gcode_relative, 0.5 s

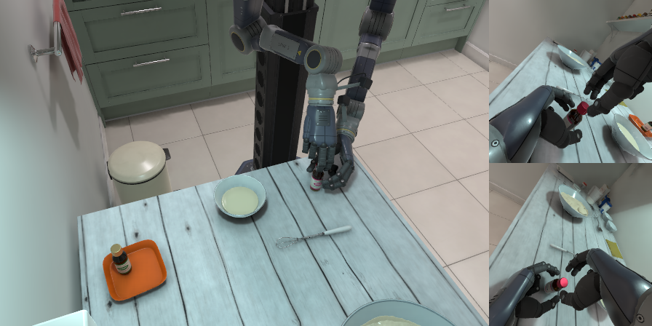R 384 -118 111, 0 -1 -100, 93 -36 0, 38, tips 15 20 124, 24 73 125, 6 73 126, -10 40 66, -21 39 60. L 385 -113 46, 20 -92 -34, -98 -21 -2, 46, tips 15 -16 124, 24 -77 125, 6 -77 125, -10 -40 66, -21 -39 59. Camera 946 -524 786, -65 23 -72, 33 94 0

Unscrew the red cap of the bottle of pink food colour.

T1 G91 G1 X-0.1 Y0.4 Z-3.9 A-0.1 B-0.3 C1.0 S35.8
T1 M100 (thumb) 0.6 2.7 0.1
T1 M100 (index) -0.5 -1.9 -0.1
T1 M100 (middle) 0.0 -1.2 -0.1
T2 G91 G1 X-0.3 Y1.2 Z1.2 A-1.8 B0.2 C-0.1 S42.2
T2 M100 (thumb) -0.1 -3.0 0.0
T2 M100 (index) 0.1 2.0 0.1
T2 M100 (middle) 0.0 2.1 0.0
